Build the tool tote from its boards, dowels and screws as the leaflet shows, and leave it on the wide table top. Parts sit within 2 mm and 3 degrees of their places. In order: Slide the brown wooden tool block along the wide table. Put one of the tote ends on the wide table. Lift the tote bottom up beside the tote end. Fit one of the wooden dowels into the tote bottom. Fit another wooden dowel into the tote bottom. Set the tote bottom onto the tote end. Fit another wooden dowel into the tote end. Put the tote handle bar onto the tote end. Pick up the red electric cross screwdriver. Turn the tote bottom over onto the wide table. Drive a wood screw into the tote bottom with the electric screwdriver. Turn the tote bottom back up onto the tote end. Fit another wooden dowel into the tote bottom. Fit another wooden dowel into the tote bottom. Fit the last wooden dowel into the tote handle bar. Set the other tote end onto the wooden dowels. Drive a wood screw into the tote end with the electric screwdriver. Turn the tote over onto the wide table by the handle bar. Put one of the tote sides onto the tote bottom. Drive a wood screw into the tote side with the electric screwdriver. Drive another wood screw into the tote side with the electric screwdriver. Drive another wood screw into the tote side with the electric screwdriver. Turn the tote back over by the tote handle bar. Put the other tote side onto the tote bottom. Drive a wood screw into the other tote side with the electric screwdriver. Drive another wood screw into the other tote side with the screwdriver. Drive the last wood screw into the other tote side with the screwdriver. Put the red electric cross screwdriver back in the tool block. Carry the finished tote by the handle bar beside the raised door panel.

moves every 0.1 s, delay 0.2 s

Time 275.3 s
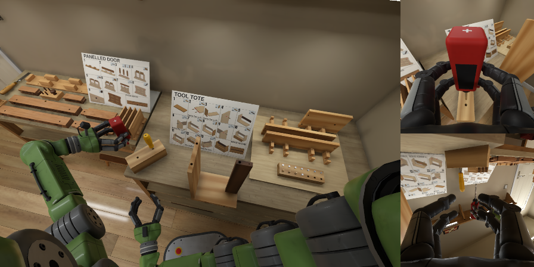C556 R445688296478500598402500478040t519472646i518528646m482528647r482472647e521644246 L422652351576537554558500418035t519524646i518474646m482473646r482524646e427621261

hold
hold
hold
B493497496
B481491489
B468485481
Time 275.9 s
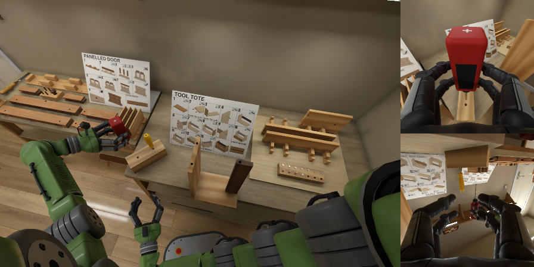C556 R446688296478500598402500478040t519472646i518528646m482528647r482472647e522644246 L422652351576536554558500418035t519524646i518474646m482473646r482524646e427621261

B457480476
B448477471
B444475469
B445475469
B450477471
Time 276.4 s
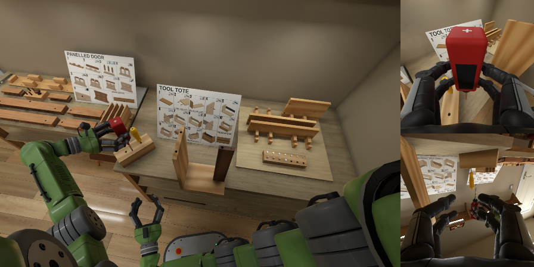C556 R446688295478500598402500478040t519472646i518528646m482528647r482472647e523644244 L423652350576537554558500418035t519524646i518474646m482473646r482524646e429621259

B458481475
B469486481
R498501502 B481492489
hold
hold
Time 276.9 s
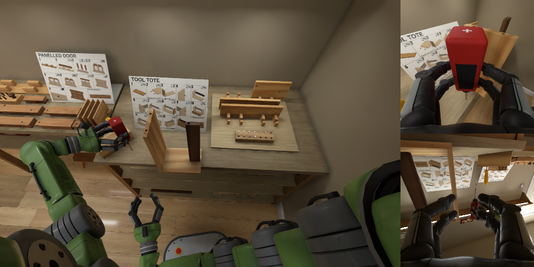C556 R445688297478500597403500478040t519472646i518528646m482528647r482472647e520644248 L422651352576536554558501418035t519524646i518474646m482473646r482524646e426621263

hold
hold
hold
hold
hold
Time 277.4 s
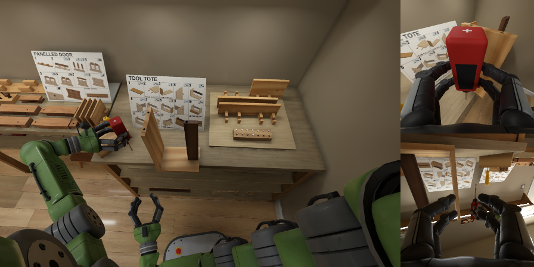C556 R446689295478501598402500478040t519472646i518528646m482528647r482472647e522644245 L422652351576536554558500418035t519524646i518474646m482473646r482524646e428621260

hold
hold
hold
hold
R502502499e500503500 L502501498e500503500
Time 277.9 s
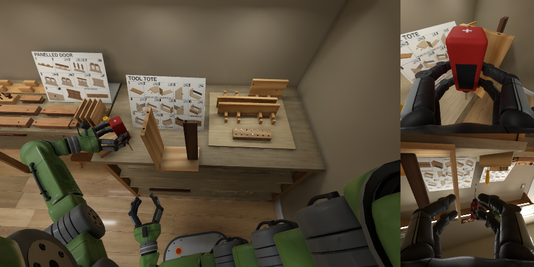C556 R445688296478500597403500478040t519472646i518528646m482528647r482472647e521644246 L422652352576536554558500418035t519524646i518474646m482473646r482524646e427621262

R502509498e500510500 L502507498e500509500
R502517498e499518500 L502516498e499517500
R501523499e497521500 L501522499e499522501
R500527500e493520499 L500527500e499524501
R500524500e496520499 L500524500e499523501
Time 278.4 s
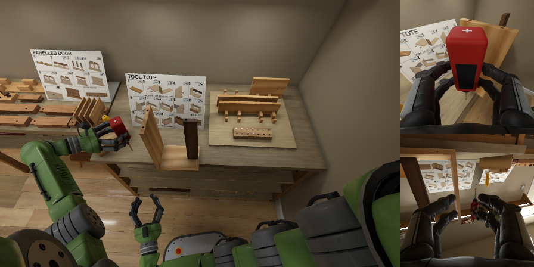C556 R446689296478500598402500478040t519472646i518528646m482528647r482472647e521644246 L422652351576537554558500418035t519524646i518474646m482473646r482524646e427621261

R501520499e500521500 L501520499e500521500
R502520499e501521500 L502518498e500520500
R501520499e500521500 L502519498e500520500
R501521499e499521500 L502520499e500521500
R501520499e500521500 L501519499e499521500
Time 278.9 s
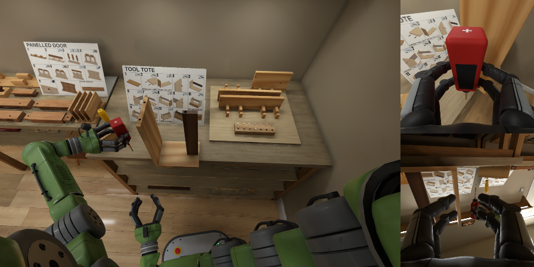C556 R446690296478500598402500478040t519472646i518528646m482528647r482472647e520643246 L422654351576536554558500418035t519524646i518474646m482473646r482524646e427622261

R501516499e504522501 L500515499e500520500
R501508499e506518501 L500508499e500514500
R501502499
hold
hold
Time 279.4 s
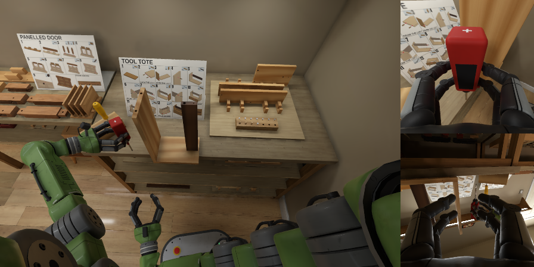C556 R446689296478500598402500478040t519472646i518528646m482528647r482472647e522644246 L422652351576537554558500418035t519524646i518474646m482473646r482524646e427621261

L501499499
hold
L503485505
L506463514500499500500
L507448520
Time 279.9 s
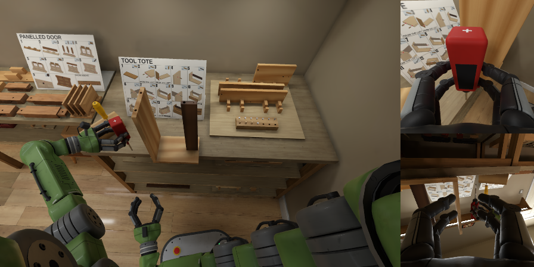C556 R445688296478500598402500478040t519472646i518528646m482528647r482472647e522644246 L422652352576536554558500418035t519524646i518474646m482473646r482524646e427621261

L508445521500499500500
L508445521
L507445522501499500500
L507445522501498500500
L507446521
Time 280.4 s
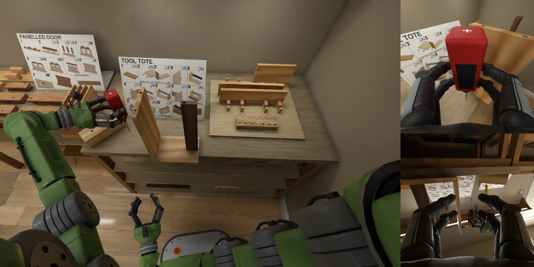C556 R445688296478500598402500478040t519472646i518528646m482528647r482472647e521644246 L426625363575537555559500419035t519524646i518474646m482473646r482524646e426613267

L508444521
L507445521500499500500t499463481m501551468
L508446521500498500500
L509447521
L516454520501498501500
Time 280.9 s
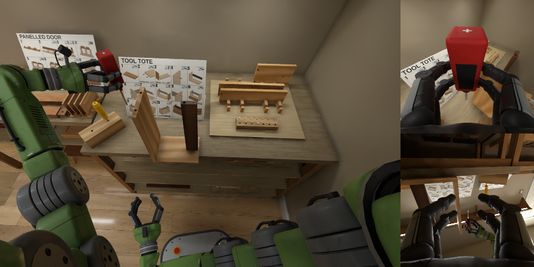C556 R445688296478500598402500478040t519472646i518528646m482528647r482472647e521644246 L429597375574537556561500420035t518524646i518474646m482473646r482524646e423601277

L526464520501497501500
L538478519501496500500
L549489518501495500500
L555497518500494500500
L557499517501494500500
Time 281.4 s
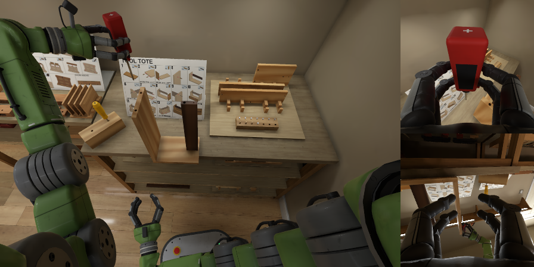C556 R446688296478500598402500478040t519472646i518528646m482528647r482472647e522644246 L442578386571537560564500423035t518524646i518474646m482473646r482524646e425590286

L557500517501495500500
L556500517501495500500
L556500518501494500500
L556500518500493500500
L558499517501493500500
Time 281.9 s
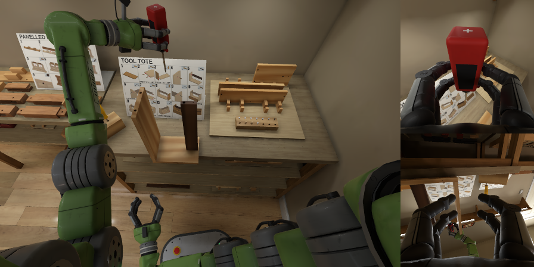C556 R445688296478500598402500478040t519472646i518528646m482528647r482472647e521644246 L471578397565537566571500430035t518524646i518474646m482473646r482524646e439593289

L557500517501493500500
L557500517501492500500
L557500517501492500500
L557500517501493500500
L556500517500493500500
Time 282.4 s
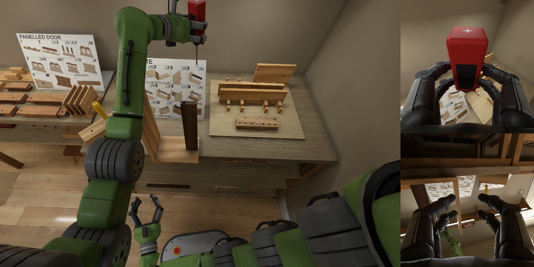C556 R445688296478500598402500478040t519472646i518528646m482528647r482472647e521644246 L500578407557536574579500439035t518524646i518474646m482473646r482524646e454592293

L556499517501493500500
L556499517501494500500
L556500517501495500500
L555500517501495500500
L553501516501495501500e535474516
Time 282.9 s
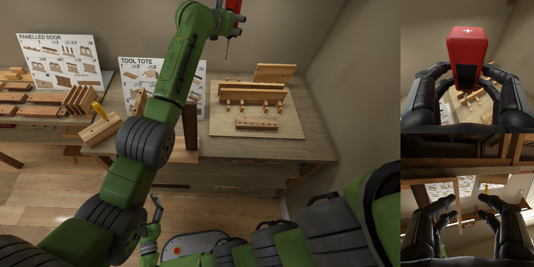C556 R445688296478500598402500478040t519472646i518528646m482528647r482472647e521644246 L529578418548536580586499448035t518524646i518474646m482473646r482524646e471584299

L551501514501495501500e536474516
L543508507501495500500e530481510
L530519497501496500500
L514533487
L500544479500498500500
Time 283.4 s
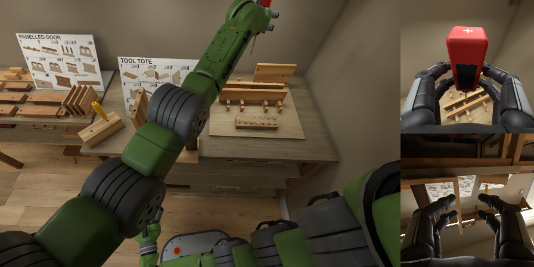C556 R445688295478500598402500478040t519472646i518528646m482528647r482472647e520644245 L555581425541536584590500456035t518524646i518474646m482473646r482524646e488570307

L493550474
L491551473501499500500
L492551473501499500500
L493551473501498500500
L493549474
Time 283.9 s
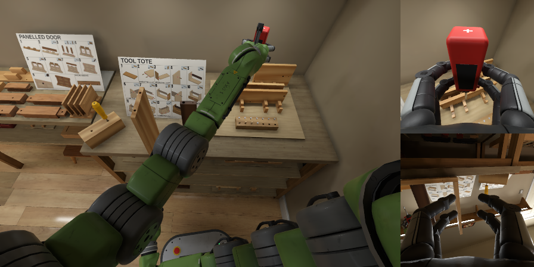C556 R445688296478500597403500478040t519472646i518528646m482528647r482472647e521644246 L555605414539536585591500458035t518524646i518474646m482473646r482524646e489591298

L493546476500499500500
L494539478500499500500
L495534481
L495529484500499500500
L496524487
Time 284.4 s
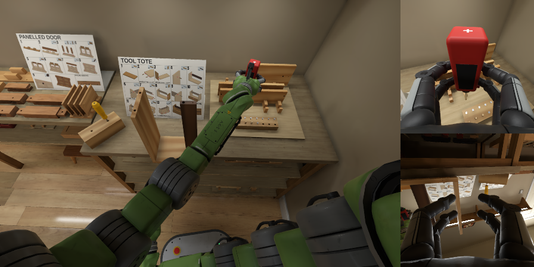C556 R445688296478500597403500478040t519472646i518528646m482528647r482472647e521644246 L551629402537536586592500460035t518524646i518474646m482473646r482524646e483611287

L497518489
L498512492
L499507494
hold
hold
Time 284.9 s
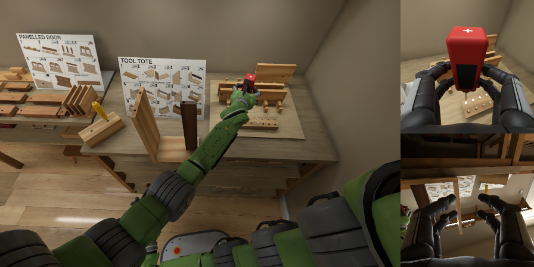C556 R445688296478500598402500478040t519472646i518528646m482528647r482472647e521644246 L550640397536536586592500461035t518524646i518474646m482473646r482524646e481618281

hold
hold
L500506500501499500500
L500513500501499499500
L500516499501499499500
L500512499
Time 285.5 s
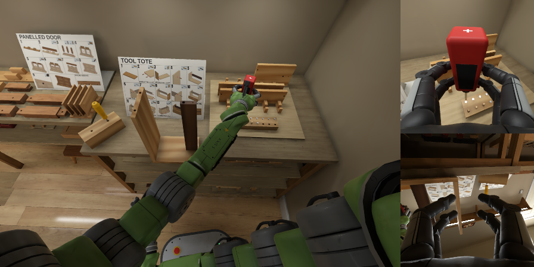C556 R445688296478500598402500478040t519472646i518528646m482528647r482472647e521644246 L550642397536535586592500462035t518524646i518474646m482473646r482524646e481619281

L500508499501500500500
L499504499
L499505499
L500504499
hold
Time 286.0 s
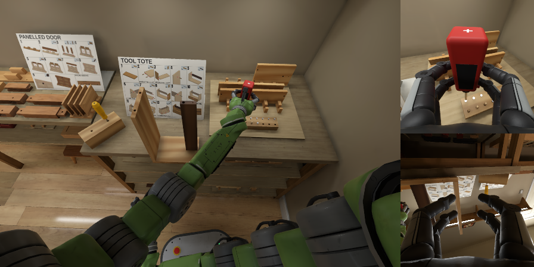C556 R445688296478500598402500478040t519472646i518528646m482528647r482472647e521644246 L550649397535534587593500462035t518524646i518474646m482473646r482524646e481621281

hold
hold
hold
hold
L499503498
